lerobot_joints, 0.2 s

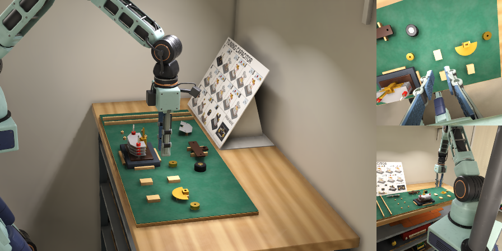R joints 26 36 -18 90 13 56 -35, 453 -333 124, 0 1 -100, -22 -97 -1, 28. Torso joints 377. Base. Camera -244 -1776 851, 44 81 -38, 89 -46 3
{"j1.pos": 25.7, "j2.pos": 36.2, "j3.pos": -18.1, "j4.pos": 90.0, "j5.pos": 13.1, "j6.pos": 56.4, "j7.pos": -35.1, "grip.pos": 21, "t1.pos": 376.8, "forward.pos": 0.0, "left.pos": 0.0, "turn_left.pos": 0.0}

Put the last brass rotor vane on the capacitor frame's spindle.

{"j1.pos": 30.0, "j2.pos": 42.1, "j3.pos": -17.5, "j4.pos": 82.8, "j5.pos": 14.0, "j6.pos": 57.1, "j7.pos": -38.0, "grip.pos": 21, "t1.pos": 376.9, "forward.pos": 0.1, "left.pos": 0.0, "turn_left.pos": 0.0}
